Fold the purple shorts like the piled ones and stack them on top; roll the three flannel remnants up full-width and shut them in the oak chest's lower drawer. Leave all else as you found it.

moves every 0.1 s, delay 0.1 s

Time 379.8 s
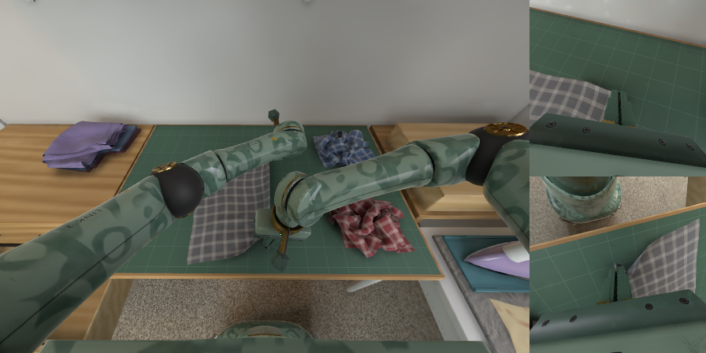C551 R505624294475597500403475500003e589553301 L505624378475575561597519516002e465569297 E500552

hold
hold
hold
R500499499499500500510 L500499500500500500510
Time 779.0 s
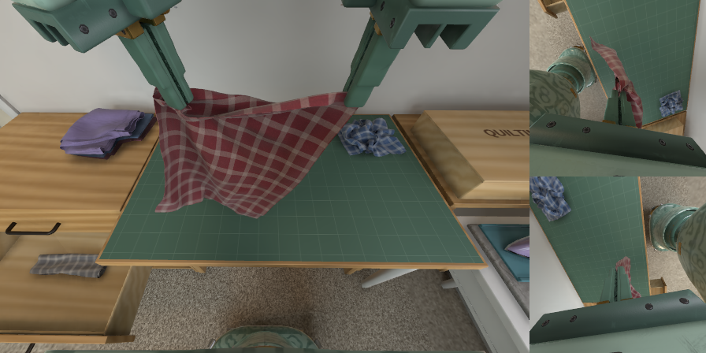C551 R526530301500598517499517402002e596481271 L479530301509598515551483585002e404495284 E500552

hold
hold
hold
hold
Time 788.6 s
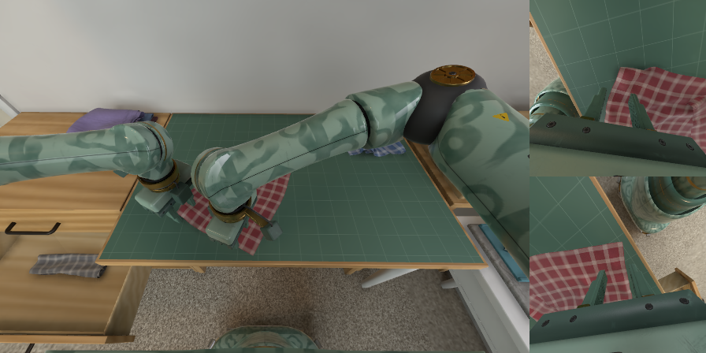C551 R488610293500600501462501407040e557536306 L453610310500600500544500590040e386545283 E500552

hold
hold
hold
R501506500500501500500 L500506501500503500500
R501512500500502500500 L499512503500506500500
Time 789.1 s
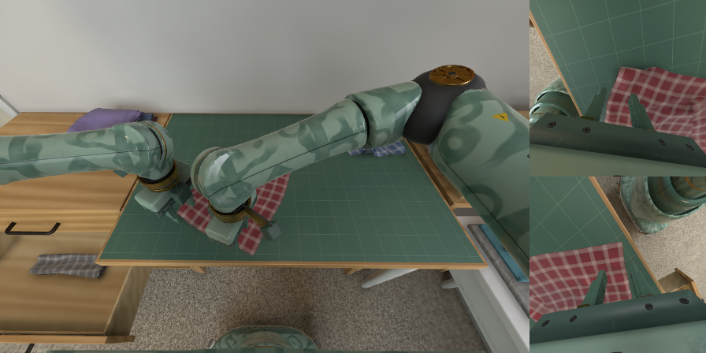C551 R488610293500600500462500407040e557536306 L452610310500600500544500590040e386545283 E500552

R501515500500503500500 L498515504500507500500
R501514500 L498514503500507500500
R501512499500501500500 L500511501
R500511499 L500509500
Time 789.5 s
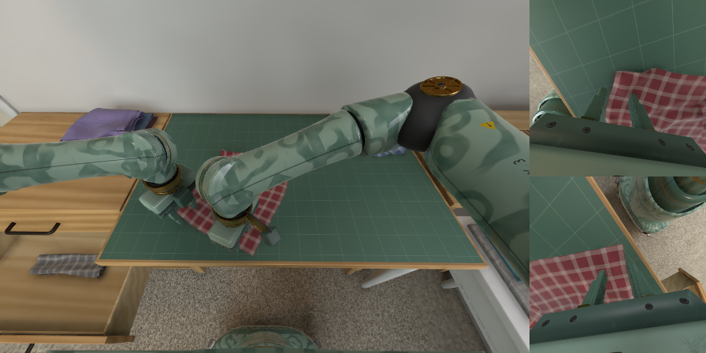C551 R488615293500600500459500409040e557539306 L452615311500600500552501585040e386549283 E500552

R500510499 L500508500
R500509500 L500508500
L500505499
hold
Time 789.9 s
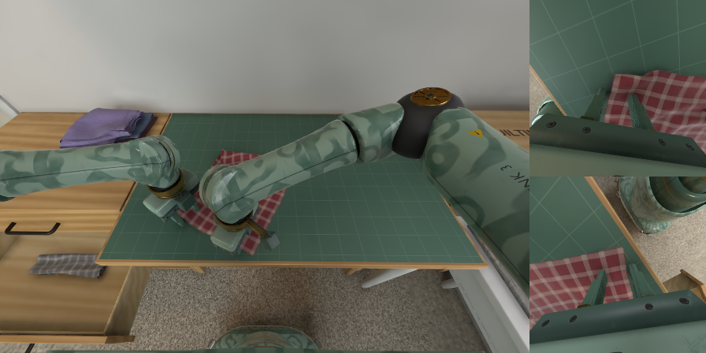C551 R488620293500600500459500409040e556542306 L452619311500600500553501585040e387551283 E500552

hold
R500500500500500500492 L500501499500500500492
hold
L500501499
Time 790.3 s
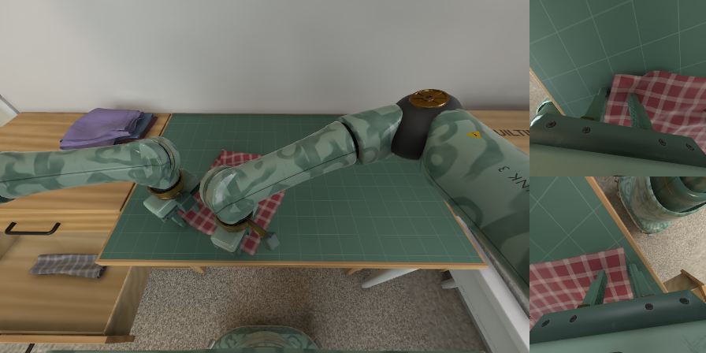C551 R488620293500600500459500409040e556543306 L452619311500600500553500585033e386551283 E500552

hold
R500500499
hold
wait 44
R500500500500500500490 L500501499500500500490
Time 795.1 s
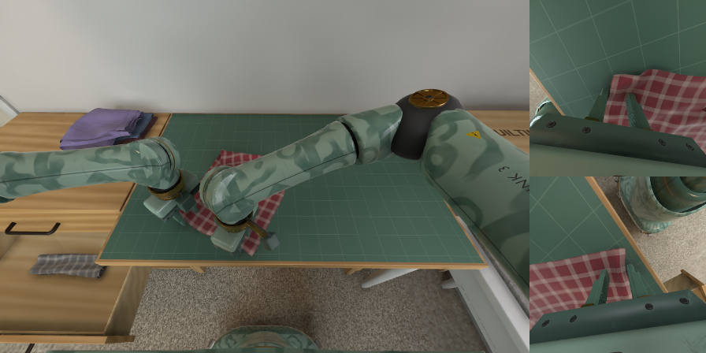C551 R488620293500600500459500409032e556543306 L452619311500600500553500585033e386551283 E500552

R500500500500500500490 L500501499500500500490
hold
R500500499
R500500499500500500490 L500501499499500500490
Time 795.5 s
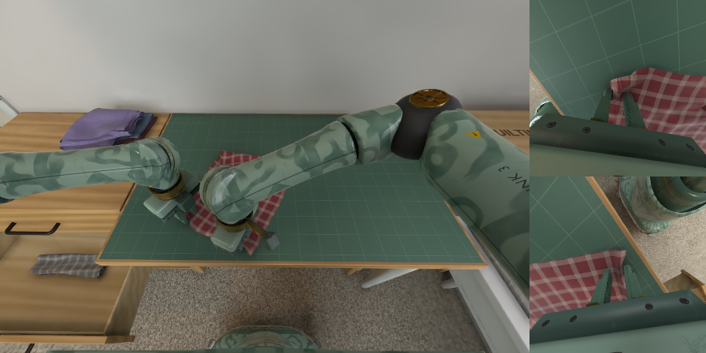C551 R488620293500600500459500409022e556543306 L452619312500600501553499585023e386551283 E500552

R500500499500500500490 L500501499499500500490
L499501498499500500503
R500500500500500501504
L500501499
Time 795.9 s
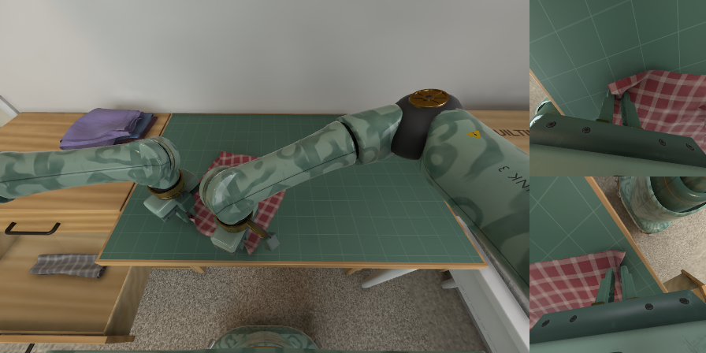C551 R488620293500600500459501409013e556543306 L452619312500600500553500585013e386551283 E500552

hold
hold
R500500500500500500492 L500501499500500500492
hold
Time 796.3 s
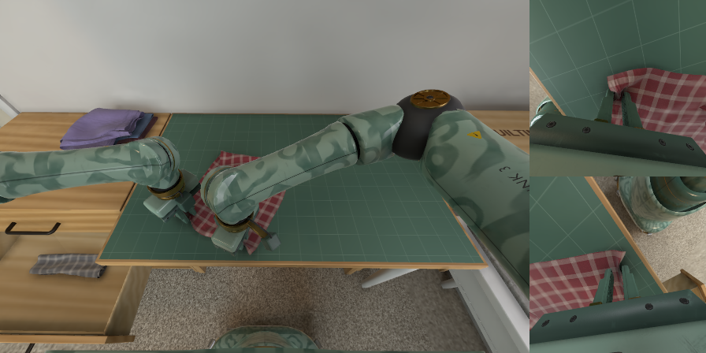C551 R488620293499600500459500409017e557543306 L452619311500600500553500585016e386551283 E500552

hold
hold
R500500500500500500495
hold
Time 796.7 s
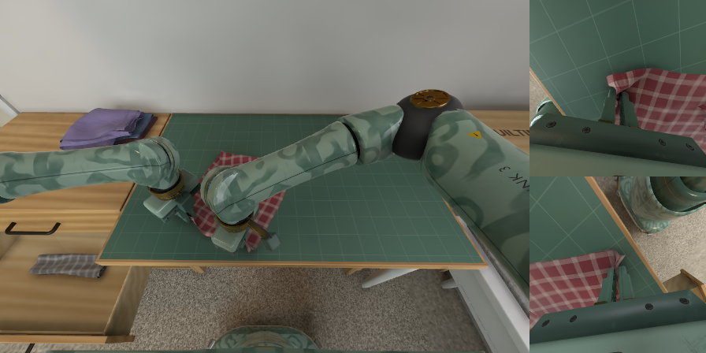C551 R488620293499600500459500409007e557543306 L452619311500600500553500585009e386551283 E500552

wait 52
R500501500
hold
hold
hold
hold
hold
R504485504500499500500 L502485501500498501500
R507468507500497500500 L504469502500495501500
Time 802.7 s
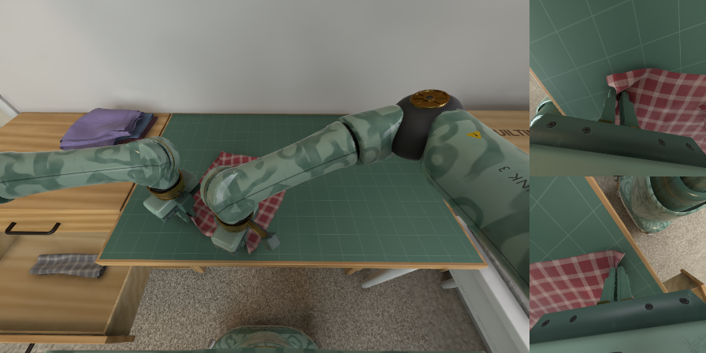C551 R488620293500600500459500409002e557543306 L452619311500600500553500585009e386551283 E500552

R509459508500496500500 L506460502500494500500
R509460507500496500500 L506460501500493500500
R509460508500496499500 L505460501500493500500
R509461508500496499500 L506461501500494500500
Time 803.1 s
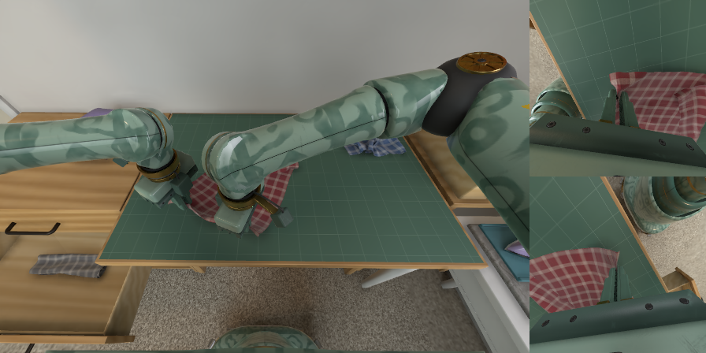C551 R492603297499600501464500407002e562532306 L454603312500600501545499589008e387543285 E500552

R511463504501495499500 L509463498500493500500
R514465501502495500500 L512465494501492500500
R516466499502495499500 L513466492502492499500
R516467499502495499500 L513467492503493499500
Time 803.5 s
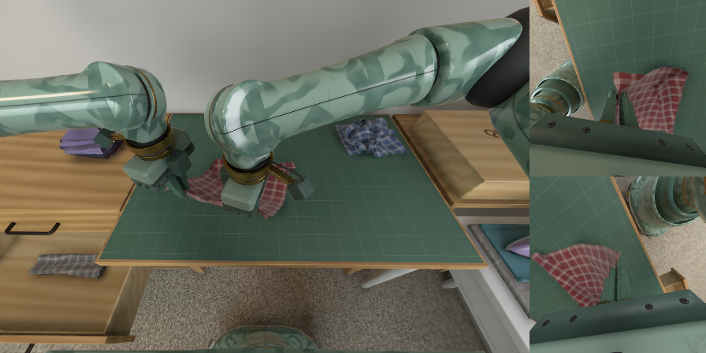C551 R497588299500600503470502404002e568521305 L458587311500600502535498594008e389532287 E500552

R515467500503494499500 L513467492503493499500
R515467500503494499500 L514467492502493499500
R516466499503495499500 L514466492502492499500
R515467499502495499500e515482490 L513467492502492500500
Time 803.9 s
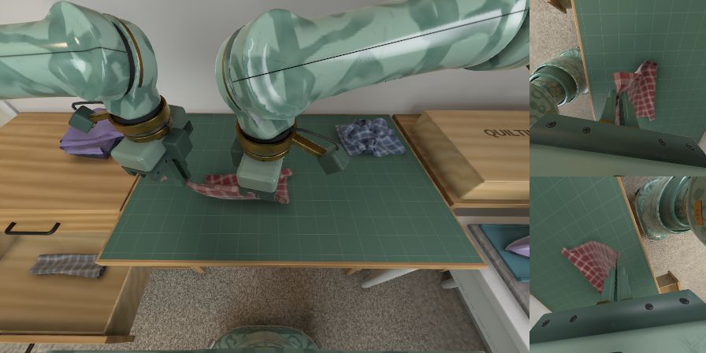C551 R503574299500600507478507403002e574511301 L464573308502600506525493597008e392522287 E500552

R515467499502495499500e515485490 L513467492503492500500
R515467499503495499500 L513467492503493499500
R516467496504495499500 L514467489503494499500
R515466493504495499500 L514466486504495499500
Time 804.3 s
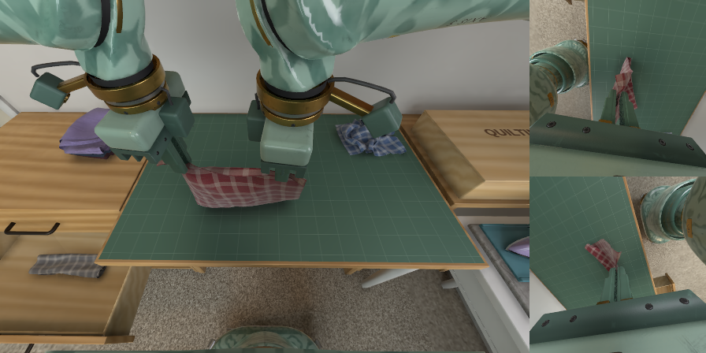C551 R510560299501599511486511402002e581503296 L469559304501599511514489598008e396510287 E500552

R515467490505495499500 L515467484505495500500
R515467490505495499500 L515468484505495500500
R515468491505495499500 L515468484504495500500
R515468491504495499500 L514467485504495499500
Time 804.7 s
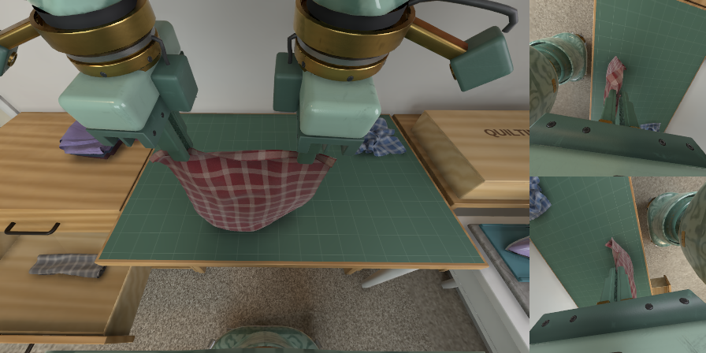C551 R516546295501598518493518402002e588495289 L475546298501598518507482598008e402497283 E500552

R515468491504495499500 L514467485504495499500
R514469491505496500500 L513469485504496500500
R509481494 L509481490503498500500
R503492498501499500500
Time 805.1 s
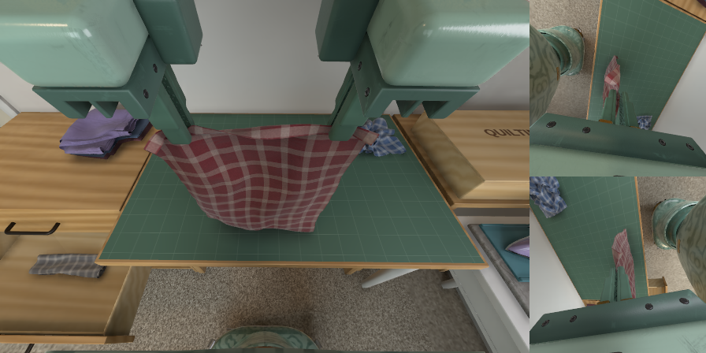C551 R522533292499597524499524403002e594488281 L481532292500597524501476597008e408485277 E500552

hold
L499500501
hold
hold
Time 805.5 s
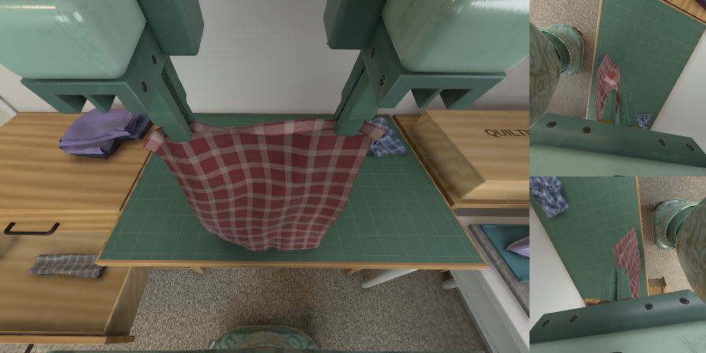C551 R522532292500597524499524403002e595487279 L481532292500597524500476597008e409484276 E500552

hold
hold
hold
hold
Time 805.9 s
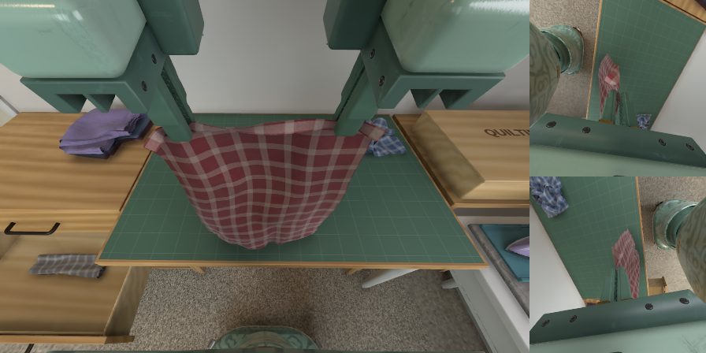C551 R522533292500597524499524403002e595487279 L481532292500597524501476597008e409484276 E500552

hold
hold
hold
hold
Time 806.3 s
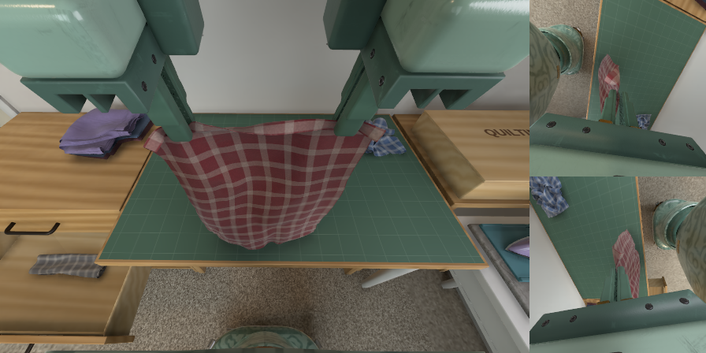C551 R522533292500597524499524403002e595487279 L481532292500597524501476597008e409484276 E500552

hold
R500500499
hold
hold
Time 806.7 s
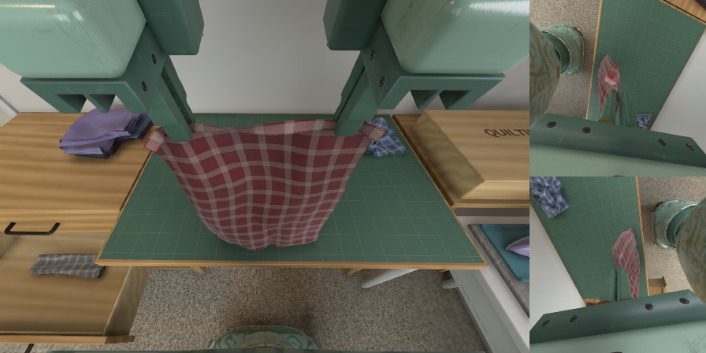C551 R522533292500597524499524403002e595487279 L481532292500597524501476597008e409484276 E500552

hold
hold
hold
hold
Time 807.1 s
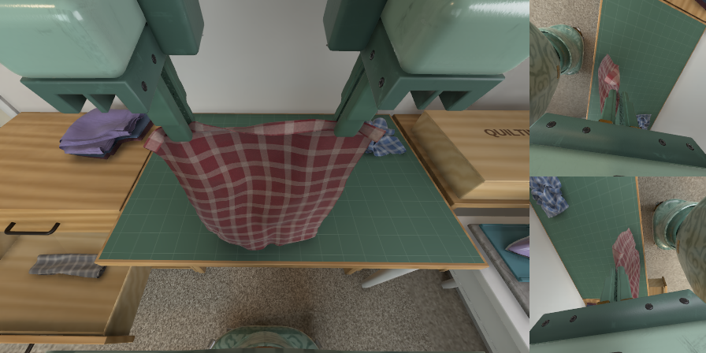C551 R522533292500597524499524403002e595487279 L481532292500597524501476597008e409484276 E500552

hold
hold
hold
hold
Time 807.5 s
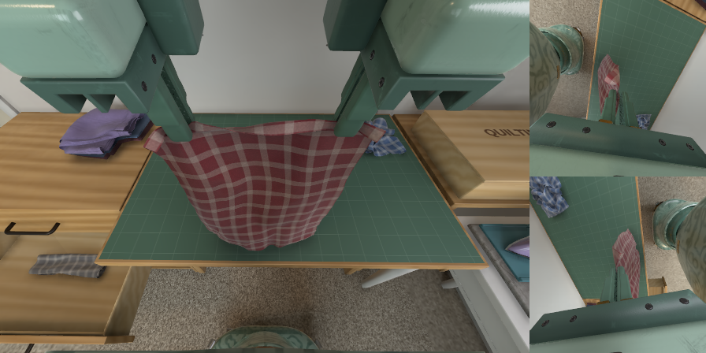C551 R522533292500597524499524403002e595487279 L481532292500597524501476597008e409484276 E500552

hold
hold
hold
hold
R500506487502500500500 L500506487502500500500
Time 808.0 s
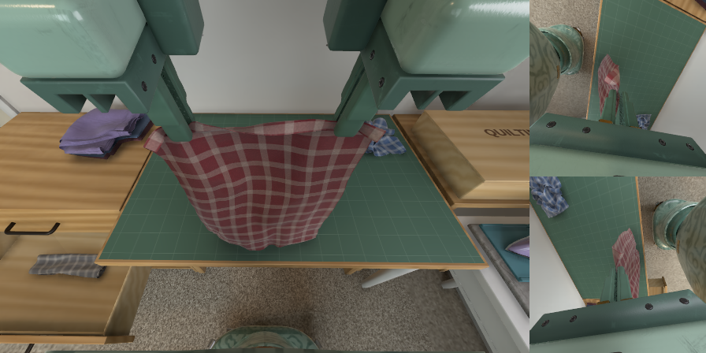C551 R522533292500597524499524403002e595487279 L481532292500597524501476597008e409484276 E500552

R500512473504500500500 L500512473504500500500
R500514465505500500500 L499514465505500500500
R500515467504500500500e495492496 L499515467504500500500
R500521477499500499500 L500521477499500500500
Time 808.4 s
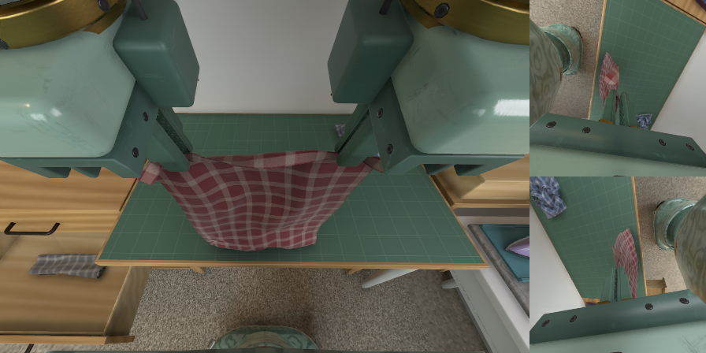C551 R522537283500596529499529404002e595485277 L481536283500596529500471596008e409482273 E500552

R500527488493500500500 L500526487493500500500
R500530493490500500500 L500529493490500500500
R500530493491499500500 L500530493490500500500
R500529492492499500500 L500529491491500500500
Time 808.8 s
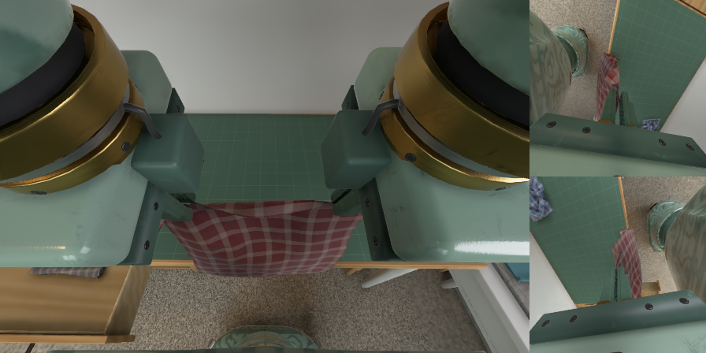C551 R522547276500597523499523403002e593488281 L481547276500597523500477597008e411483276 E500552

R500526492492500500500 L500526491492500500500
R500517495494500500500 L500517495495500500500
hold
L500500499
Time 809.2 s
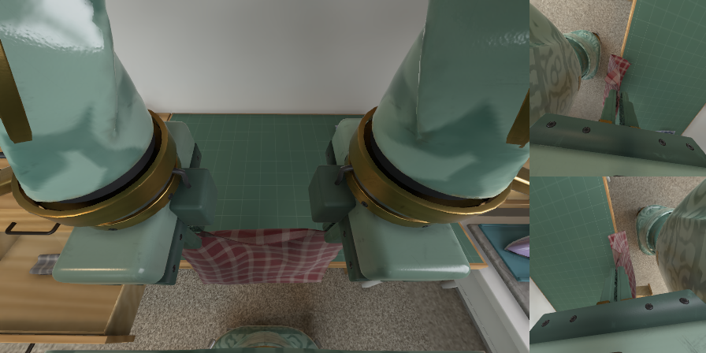C551 R522558273500599512500512401002e591494287 L481557273500599512500488599008e412489283 E500552

hold
hold
hold
hold
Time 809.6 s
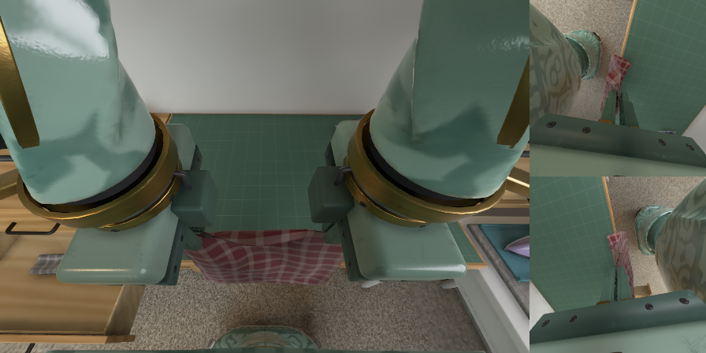C551 R522558273500599512500512401002e592495287 L481557273500599512500488599008e412489283 E500552

L500500500
hold
hold
hold
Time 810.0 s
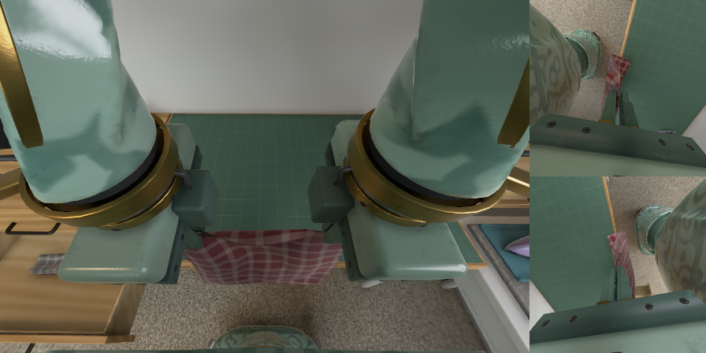C551 R522558273500599512500512401002e592495287 L481558274500599512500488599008e412489283 E500552

hold
L499499500
hold
hold
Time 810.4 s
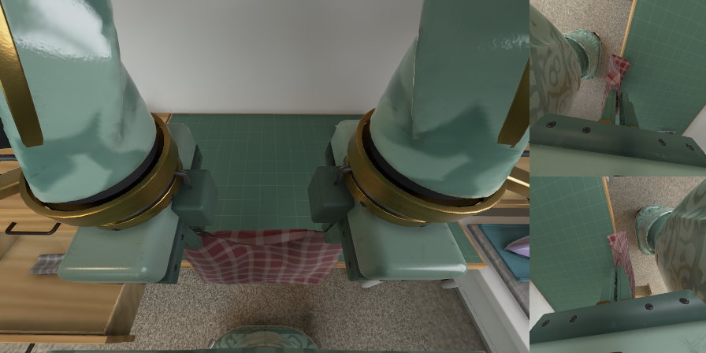C551 R522558273500599512500512401002e592495287 L481558274500599512500488599008e412489283 E500552

hold
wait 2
R500509512501500500500 L500509511501500500500
R500517524502500500500 L500517523502500500500
R500521530503500500500 L500522530502500500500
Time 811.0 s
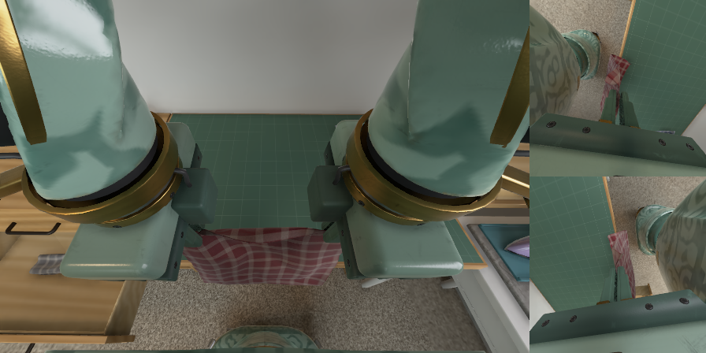C551 R522559275500599513500513401002e592496288 L481559275500599513500487599008e412490285 E500552

R500521530504500500500 L500521530503500500500
R500521529504500500500e505525512 L500520529504500500500
R501521529503500500500e504527511 L500520529504500500500
R501521530503501500500 L500521530504500500500
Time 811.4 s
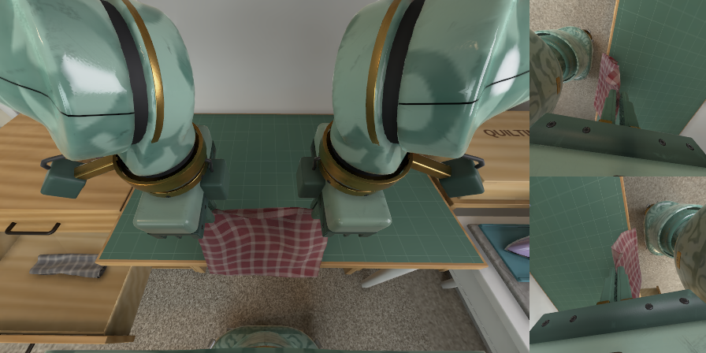C551 R522568288500599517500517401002e593506293 L481568288500599516500484599008e411499290 E500552

R500521531504500500500 L500521530503500500500
R500520530504500500500 L500520529503500500500
R500520530504500500500 L500521529504500500500
R501521532504500500500e501512503 L500522532505500500500e498526509
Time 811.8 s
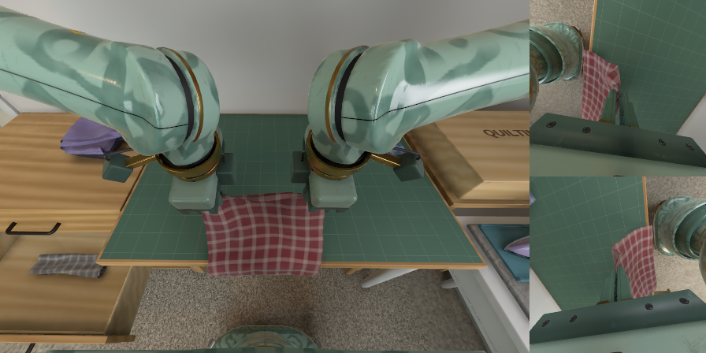C551 R522578300500598521500521402002e594516297 L481577300500598520500480598008e411508295 E500552

R500522534505500500500e502528506 L501522534506500499500
R500522536506500500500e502534506 L500522535506500499500
R501523536506500500500 L500522536506500500500
R501521536507500500500 L501520536506500500500
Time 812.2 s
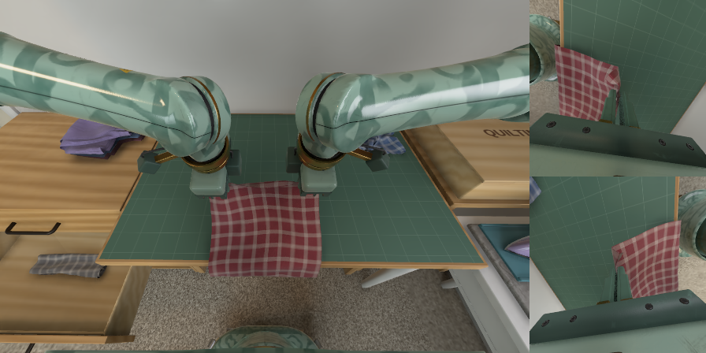C551 R522587314500597526500526403002e595526299 L481586314500596527500473596008e410519298 E500552

R500522535507500501500 L501521535506500500500
R500521536506500501500 L500522536506500500500
R500521536506500500500 L500522536506500500500
R500521536506500500500 L500521536506500499500
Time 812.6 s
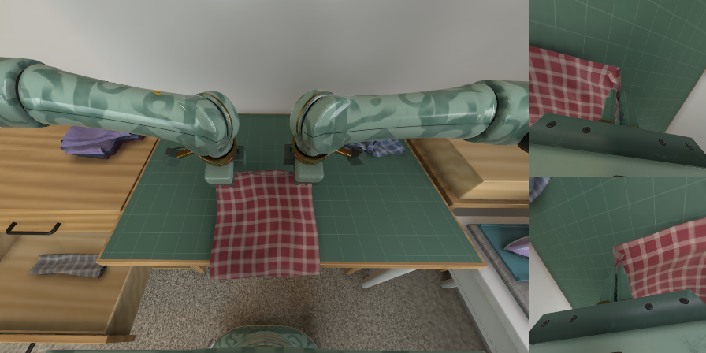C551 R522597329500594534499534406002e594537300 L481596329499594534500466594008e412528301 E500552

R500521535507500500500 L500520536507501499500
R500518536511500500500 L501518536511501499500
R500514535514500500500 L501514535514500500500
R500512535516500500500 L501512534516500500500
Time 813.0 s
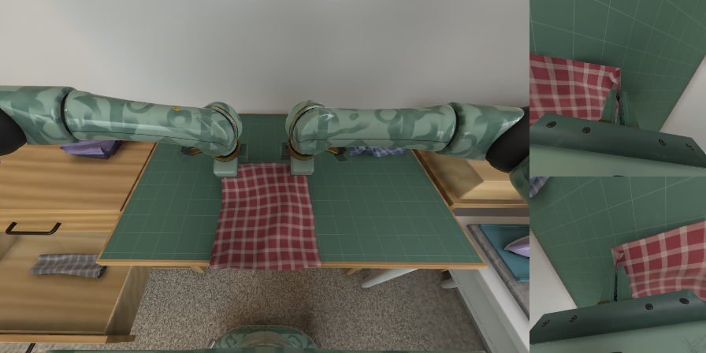C551 R523606344500590543499543410002e592545300 L481605344500590543501457590008e413537302 E500552

R500511534517500500500 L501511534517500499500
R500511534517499500500 L501511534517500499500
R500511534517499501500 L501511534516500500500
R501511534517500501500 L501511534516500500500
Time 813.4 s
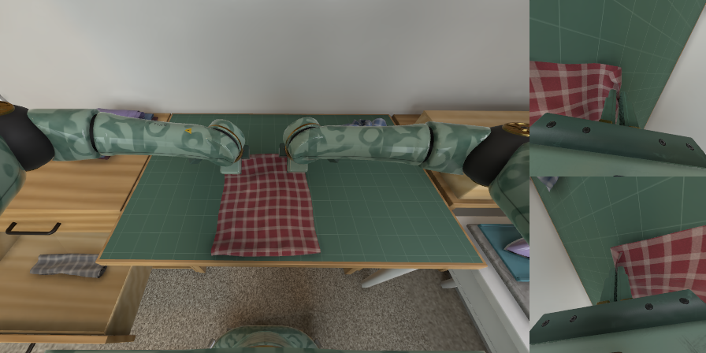C551 R522611358501579562500562421002e589553300 L481611358500578562500438578008e416545302 E500552

R501510532516500500500 L501511532516501500500
R500506520510500500500 L500506520511501499500
hold
R500498500
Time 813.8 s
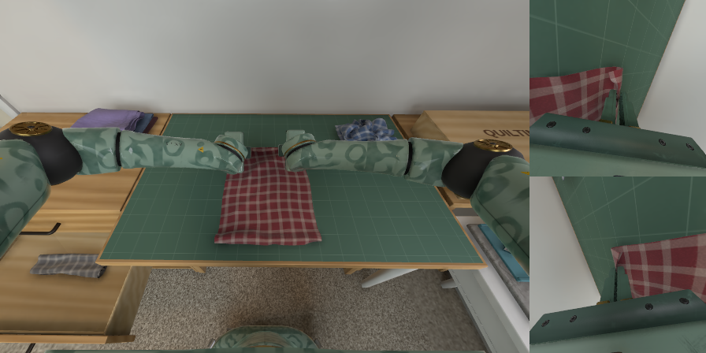C551 R523616370500565576500576435002e586559299 L481615370500565576501424565008e419553302 E500552

R500499500501500500500
hold
L500500500
hold
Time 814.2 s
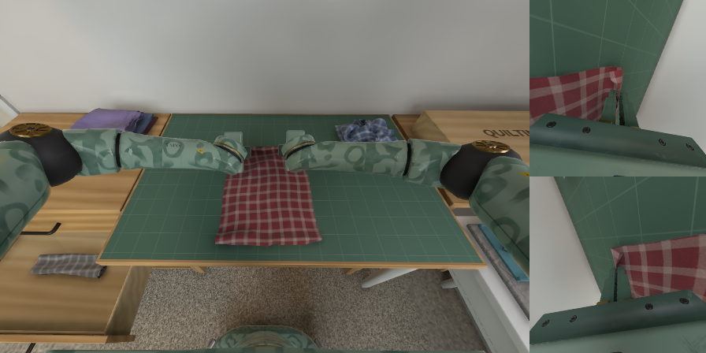C551 R522616371500564577500577436002e586559299 L481615371501564577500423564008e419553302 E500552

hold
R500499499
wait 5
R500499510 L500499510e506496503
R500499519 L500499519
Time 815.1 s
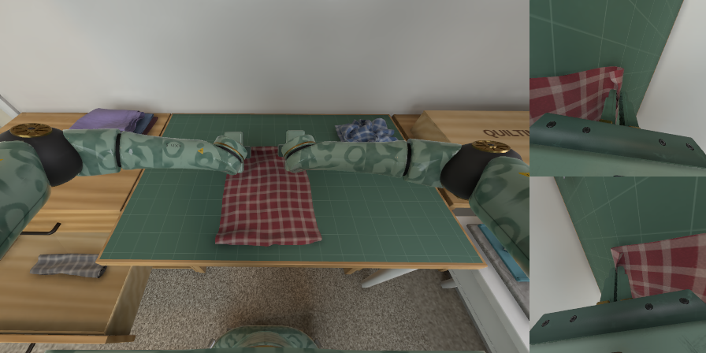C551 R522615371500564577500577436002e586559300 L481615371501564577500423564008e419553302 E500552

R500499524 L500499524
R500498523 L500499523
R501498523e488495505 L500498523
R500499523e486495505 L500498523
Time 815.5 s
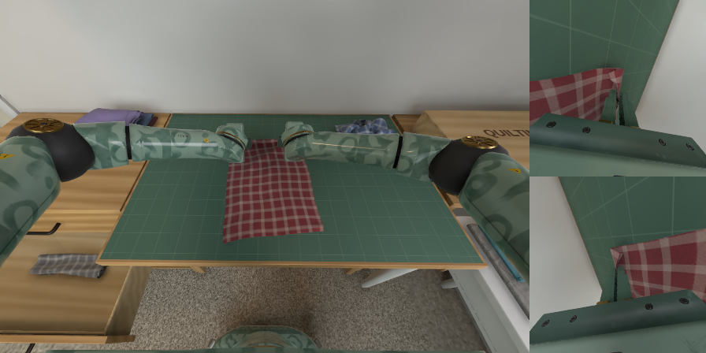C551 R523615381500564577500577436002e582558301 L482615381501564577500423564008e423552304 E500552

R500499523 L500499523
R500499523 L500499523
R500498523 L500499523
R500499523 L500499523
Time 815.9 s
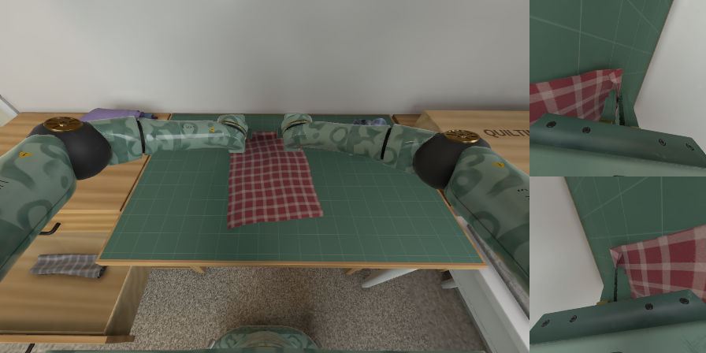C551 R523615391500564577500577436002e575557303 L482615391501564576500424564008e429552305 E500552

R500499523 L500499524
R500499521 L500498522
R500499513 L500498513
R500499504
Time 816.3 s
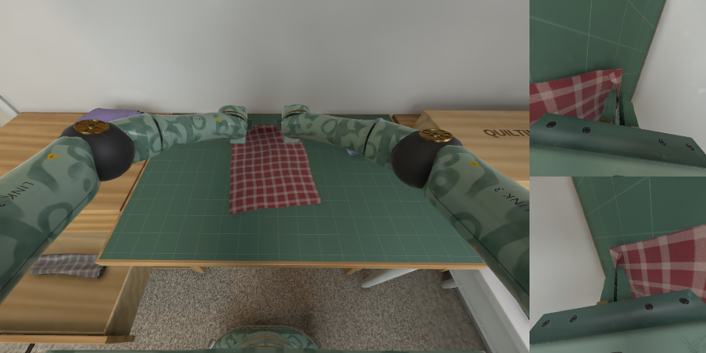C551 R522615400500564576500576436002e566557304 L482615400501565576500424565008e438554305 E500552

hold
hold
L500499500
hold
hold
